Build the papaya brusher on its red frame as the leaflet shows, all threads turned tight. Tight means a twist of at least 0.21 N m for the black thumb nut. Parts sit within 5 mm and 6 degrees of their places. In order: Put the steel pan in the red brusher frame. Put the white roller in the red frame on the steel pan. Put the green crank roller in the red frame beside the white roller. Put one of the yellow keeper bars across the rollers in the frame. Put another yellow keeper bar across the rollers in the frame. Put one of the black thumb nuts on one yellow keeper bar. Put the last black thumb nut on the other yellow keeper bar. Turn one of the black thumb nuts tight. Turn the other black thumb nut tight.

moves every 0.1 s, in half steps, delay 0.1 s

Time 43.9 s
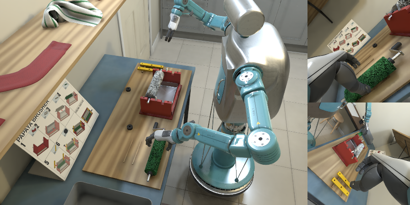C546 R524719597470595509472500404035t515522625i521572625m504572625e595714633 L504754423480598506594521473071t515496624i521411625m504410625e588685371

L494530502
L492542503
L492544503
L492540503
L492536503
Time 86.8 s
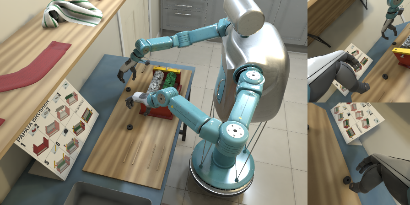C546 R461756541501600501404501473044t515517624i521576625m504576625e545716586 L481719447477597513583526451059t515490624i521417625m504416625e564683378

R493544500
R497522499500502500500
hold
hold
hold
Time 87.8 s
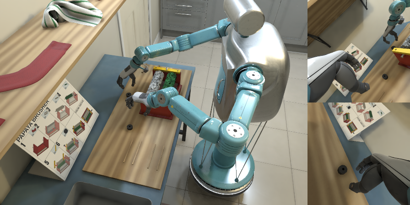C546 R459764539501600500403501475044t515517624i521576625m504576625e546720581 L481719448477597513583526451059t515490624i521417625m504416625e564683378

R506500448499500503500e494500477
R505500458
R504498473
R502500489
hold
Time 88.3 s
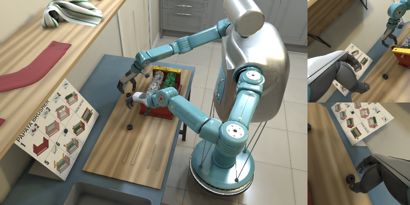C546 R461764528499600500403499476044t515517624i521576625m504576625e544720576 L481719448478597513583526451059t515490624i521417625m504416625e564683378

hold
R499512498
R501526497499500498500
R501534497
R499534498
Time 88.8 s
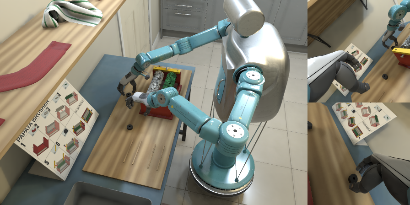C546 R461767528500600500403500476044t515517624i521576625m504576625e545721575 L481719447477597513583526451059t515490624i521417625m504416625e564683378

R500528500
R500518500
R500508500
R500504500
hold
hold
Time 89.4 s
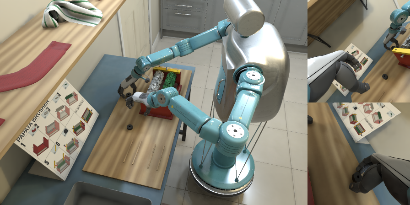C546 R461772528500600500403500476044t515517624i521576625m504576625e545722573 L482719447477597513583526451059t515490624i521417625m504416625e564683378

Rt500506500i500495500m500495500
hold
Rm500495500
Rt500505500i500494500m500495500
Rt500505500i500495500m500495500
Rt500506500i500494500m500495500
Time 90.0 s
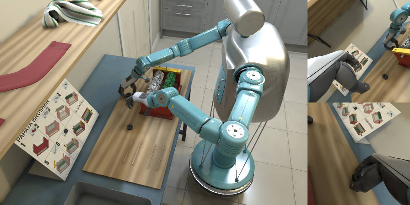C546 R461772528500600500403500476035t515520625i521571626m504569625e545722573 L482719448477597513583526451059t515490624i521417625m504416625e564683378

Rt500506500i500493500m500495500
Rt500506499i500493499m500495500
Rt500507499i500493499m500495500
Rt500503500i500494500m501500500
Rt500503499i499500500m500499499
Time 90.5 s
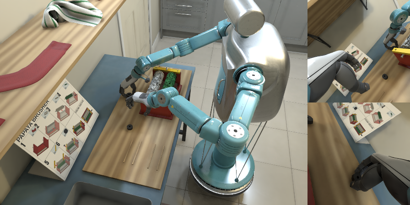C546 R461772528500600500403500475026t515522625i521563625m504563626e545722573 L482719448477597513583526451059t515490624i521417625m504416625e564683378

Rt501512497i500496498m500497498
Rt502522494i499491496m500493497
Rt503527492i500487495m500492497
R498492501
R498470501
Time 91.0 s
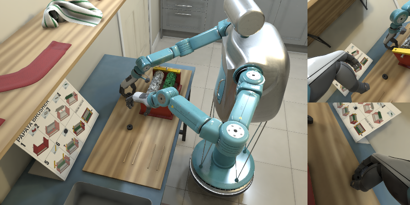C546 R461772528500600500403500475022t515525624i521562625m504563625e545722573 L482719448477597513583526451059t515490624i521417625m504416625e564683378

R501442502t502520494i499489496
R506416501t501516496i499492497m501494498
R509402503500498500500
R513398505502496499500t501518496i499490497e486462526
R523402509502494499500t501520494i499489496m500492497e490462531
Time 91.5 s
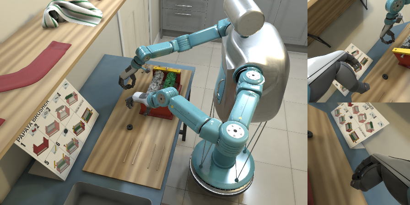C546 R462753528500600500403500475023t515525624i521562625m504564625e544718577 L481719448477597513583526451059t515490624i521417625m504416625e564683378

R535406513499490498500t502523494i499487496
R555424521499486498500t502524493m500491497
R576452531500480500500
R591476535500476500500t502523493i499486495
R597490536501474497500
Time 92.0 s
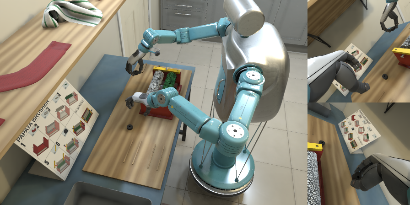C546 R476733534499600500407499462022t515526624i521562625m504564626e545713590 L481719447478597513583526451059t515490624i521417625m504416625e564683378

R598496535501474497500
R597498536501474497500
R598500538501474497500
R598498538499474498500
R593498534499476498500
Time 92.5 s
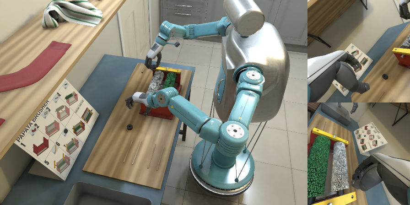C546 R502732544499600501419500442022t515526624i521562625m504564625e557717608 L481719448478597513583526451059t515490624i521417625m504416625e564683378

R582502529499478498500
R561510522501484497500
R532520512501490497500
R512520504t501519494i500488496
Rt500515496i500490497m501493497
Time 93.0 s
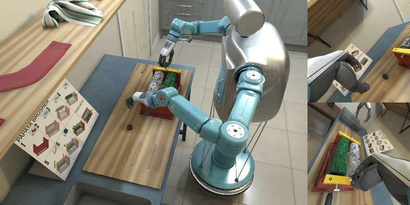C546 R518734549500600500428500431022t515526624i521562625m504564626e570718620 L482719448477597513583526451059t515490624i521417625m504416625e564683378

R500502500499500498500
Ri499491497
Rt501516496
hold
hold
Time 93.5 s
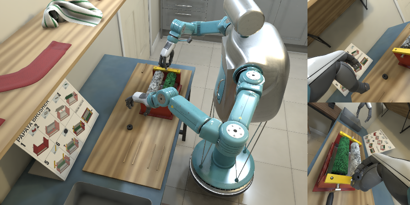C546 R519735549500600500428500430023t515525624i521562625m504564625e571719620 L481719448477597513583526451059t515490624i521417625m504416625e564683378

R502502499502500503500
R501506497503500508500
R502508499
R500508500
R500508500501500502500
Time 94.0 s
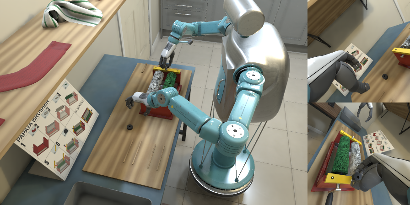C546 R519736549497600501428499430023t515525624i521562625m504564625e572719620 L481719448477597513583526451059t515490624i521417625m504416625e564683378

R500506500
R500504500
hold
hold
hold
R500504500
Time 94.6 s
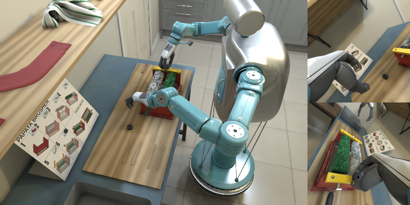C546 R518737549496600502428499430023t515525624i521562625m504564625e573720620 L481719448477597513583526451059t515490624i521417625m504416625e564683378

R500508500
R500508500
hold
hold
Rt501513497i500493498m500495498 L493520507498510497500t500497500i500503500m500503500
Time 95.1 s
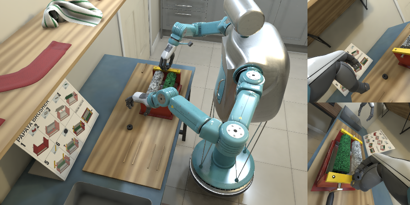C546 R519738549496600502428499430023t515525624i521562625m504564625e573721620 L482719447477597513583526451059t515490624i521417625m504416625e564683378

R500500500t500504499i500498499m500498499 L485542517495522496500t500494500i500505500m500505500
Rt500499500i500501500m500501500 L476564528491532494500i500505500
R500496500t500499500m500501500 L470578535489540491500t500495500i500505500m500505500e441512537
R500480500t500498500i500502500m500502500 L468588538489544491500t500496500i500503500m500501500
R499458503t500498500i500502500m500502500 L468590538487546492500t501485498i500510498m501505499
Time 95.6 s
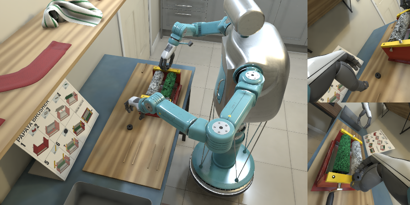C546 R519738549496600502428499431027t515523624i521564625m504565626e573720620 L476733454487599511569517429047t515484624i521423625m504422625e555686383

R502442518498508501500t500495500i500507500m500507500 L468592538487546492500t500499500i500502500m500501500
R505438535498516504500t500493500i500511500m500510500 L466590540487544492500t501490499i500507499m500505499
R508454562496528508500t500496500 L470586537488542493500t500506501i500495501m500499501
R511472584493540512500 L472576533488540493500t500505501
R512482596492546513500 L480556523492530496500
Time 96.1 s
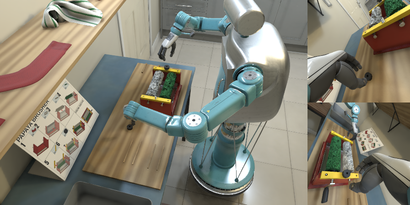C546 R520725559492600500418494443043t514517624i522575625m504575625e575714625 L469757464498600503536504407037t516478624i521427625m504425625e538697402

R513486598492546513500 L488536515494518499500
R513486598493546512500e613428557 L493516504496508501500
R513486598495546513500t501500500e616396547 Le494496506
R510486587495540513500
R509488571495534511500e588336508
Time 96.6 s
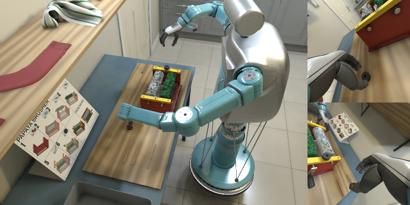C546 R522721585479598499404480483044t515517624i522576625m504576625e603697640 L466764467500600500524500403044t515482624i521424625m504423626e532701413

R508490555497526507500e559360491
R505492543496520505500e539412486
R503496527498512504500
R502498513
R499500503500502500500
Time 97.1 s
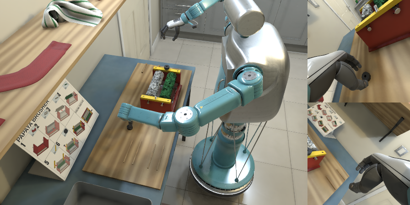C546 R524719596474597501403474501044t515517624i522576625m504576625e618668639 L466764467500600500524500403044t515482624i521424625m504423626e532701413

hold
hold
hold
L499520498
L499540498
